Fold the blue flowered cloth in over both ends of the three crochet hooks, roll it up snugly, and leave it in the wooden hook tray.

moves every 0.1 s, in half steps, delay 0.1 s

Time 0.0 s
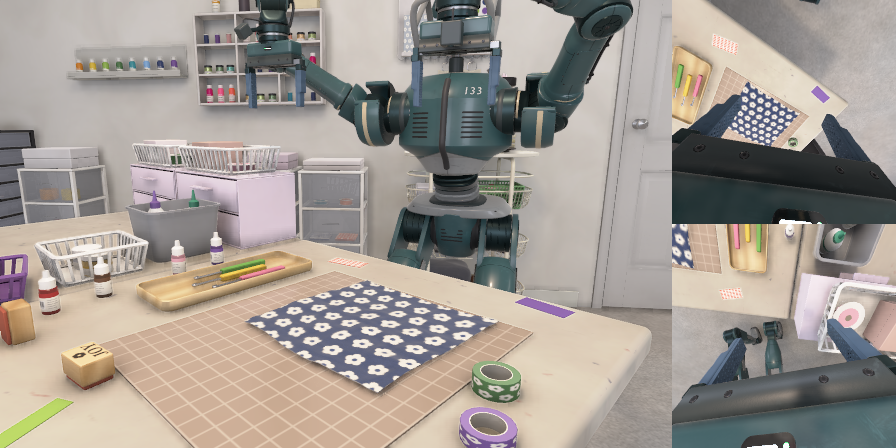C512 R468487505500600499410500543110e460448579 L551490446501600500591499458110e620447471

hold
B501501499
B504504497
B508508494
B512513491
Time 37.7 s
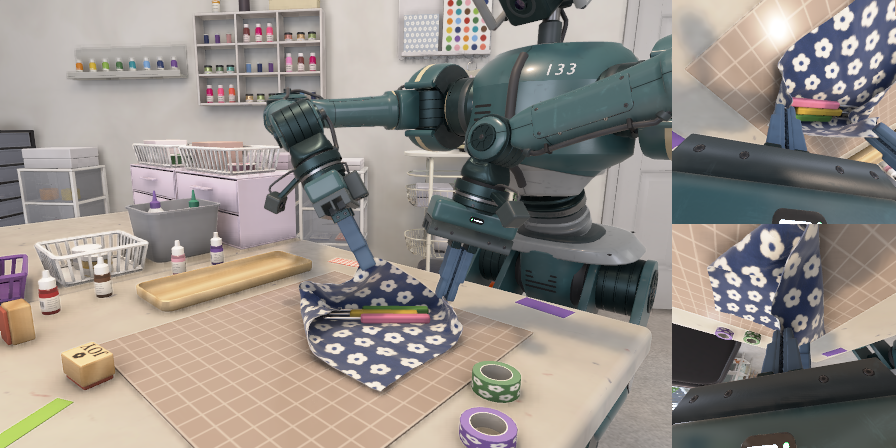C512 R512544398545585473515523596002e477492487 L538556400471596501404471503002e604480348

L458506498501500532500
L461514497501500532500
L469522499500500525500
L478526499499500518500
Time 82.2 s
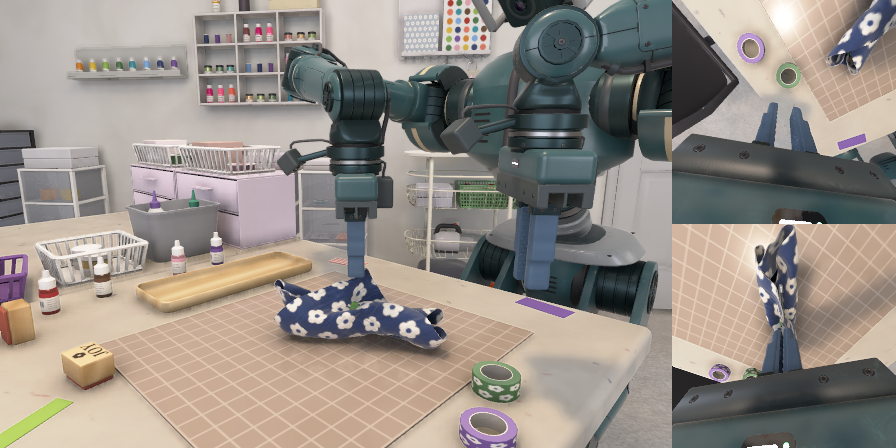C512 R507544388501600500503500600002e489475461 L550537359500600500503500600018e623470346

R500540428
R499548434
R499554443
R498554453499500502500
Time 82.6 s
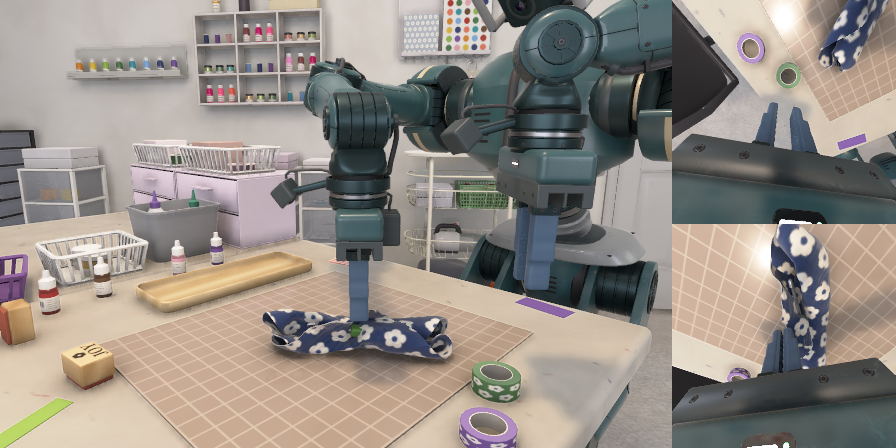C512 R507553372501600500503499600002e500484447 L550537359500600500503500600018e623470346

R497548467
R499538477
R499522488
hold
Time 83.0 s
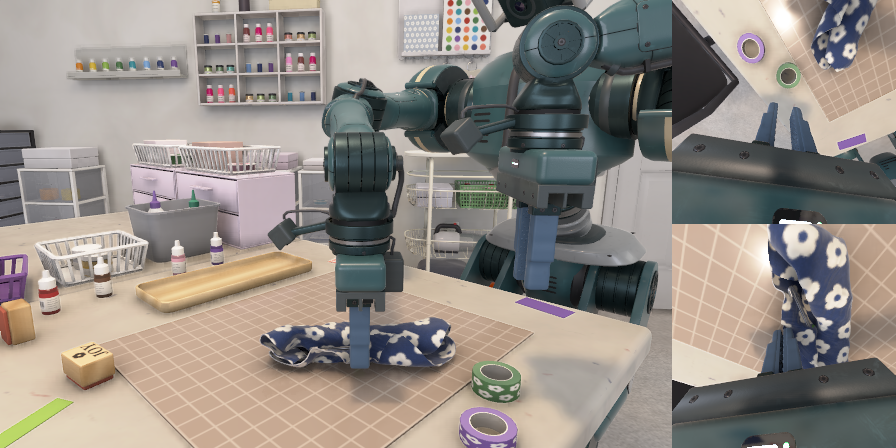C512 R507562366500600500503500600002e510492439 L550537359500600500503500600018e623470346

R500502500
hold
hold
hold
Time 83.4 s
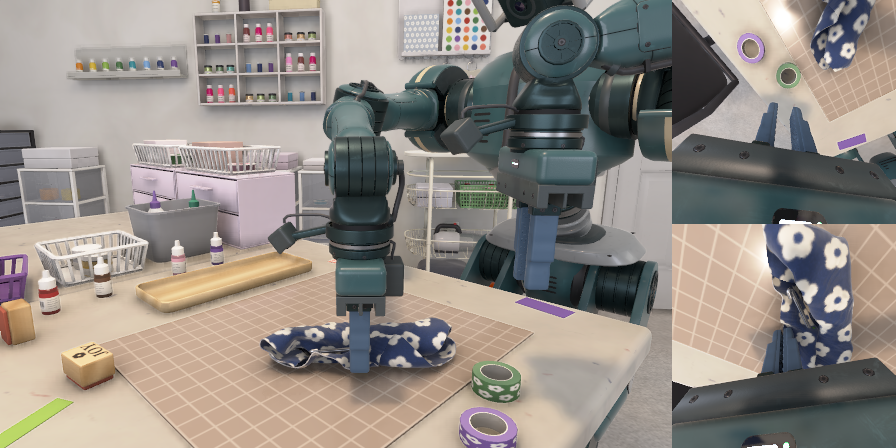C512 R507563365500600500503500600002e510493439 L550537359500600500503500600018e623470346

hold
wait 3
Re498510504
R498492499499500493500
R498476499500500479500e496512507
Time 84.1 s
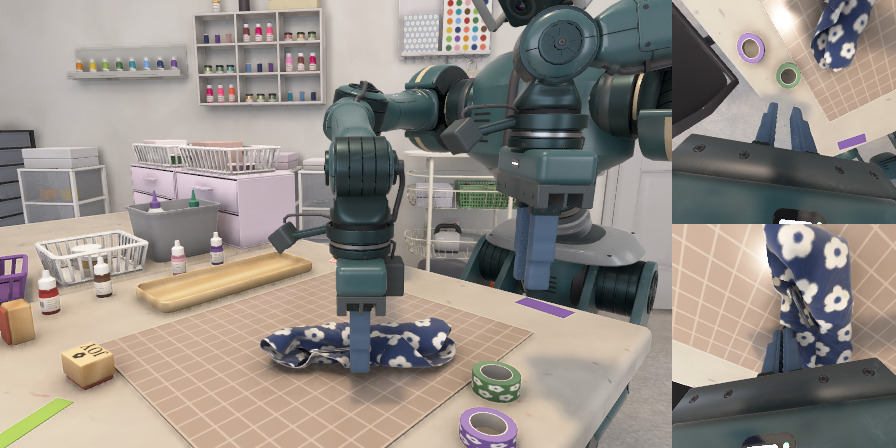C512 R507563365500600500503500600002e510494439 L550537359500600500503500600018e623469346

R500464500498500470500
R497460501500500466500
R496462498500500470500
R501472498500500475500
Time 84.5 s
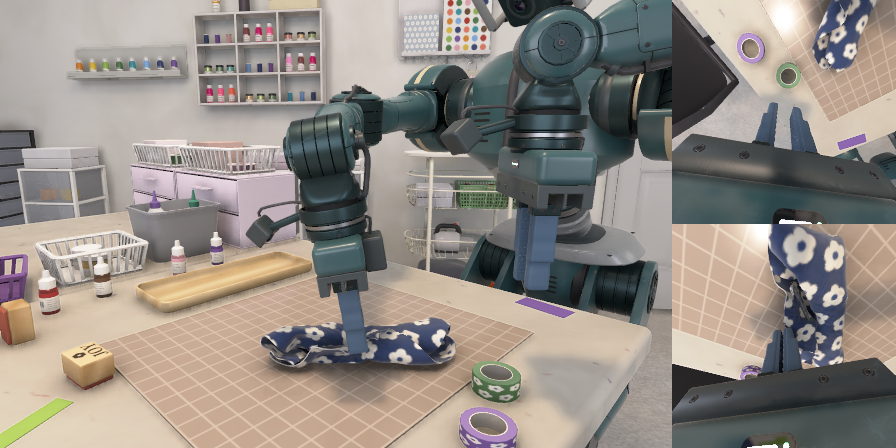C512 R507556366520598500503500600002e510495439 L550537359500600500503500600018e623470346

R498476499500500479500
R501478503498500483500e561494467
R503488504499500490500e540496481
R501496503
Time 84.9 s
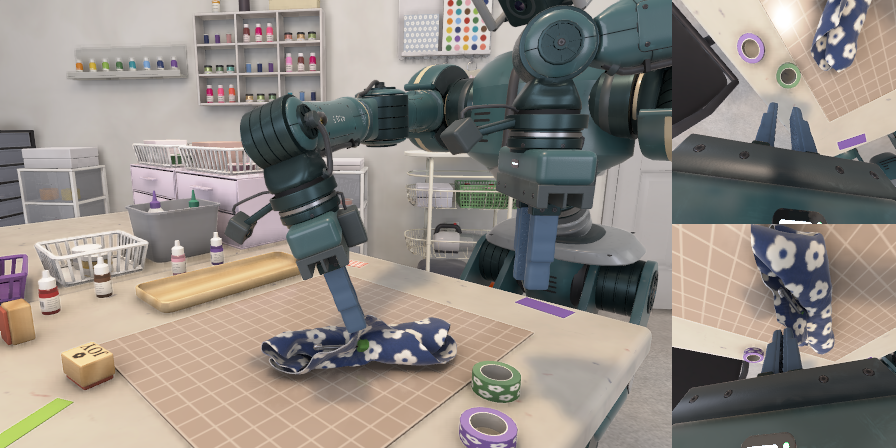C512 R507550366537593499503500600002e521494433 L550537359500600500503500600018e623470346

R499500502
hold
hold
hold
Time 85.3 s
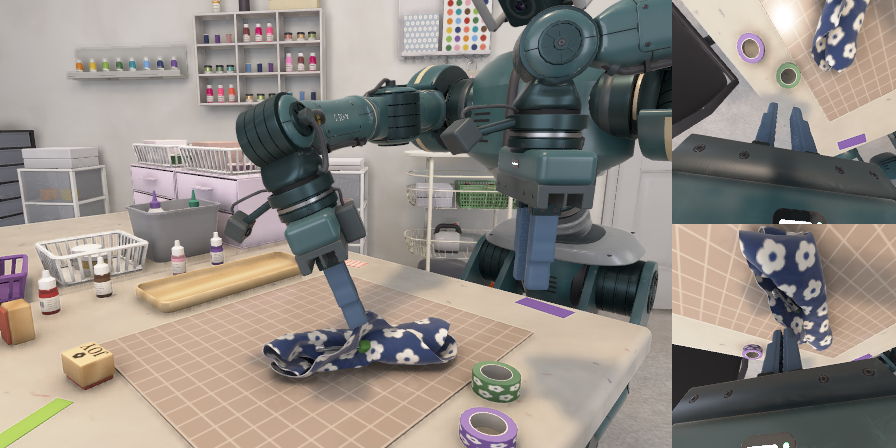C512 R507550366538593499503500600002e523494432 L550537359500600500503500600018e623470346

R500504500 L500500500500500500540
R498524499501502503500 L500500500500500500540
R498544499501502507500e479522509 L500500500500500500540
R498550499501500507500e471522516 L500500500500500500540
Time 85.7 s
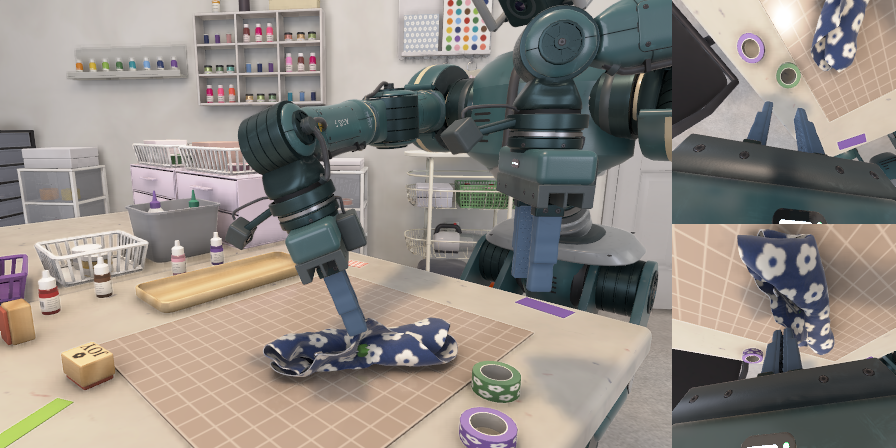C512 R507553366536593499503500600002e523495432 L550537359500600500503500600035e623470346

R500546500499500506512e477522513 L500500500500500500540
R500528500e488518505
Re497508501
hold
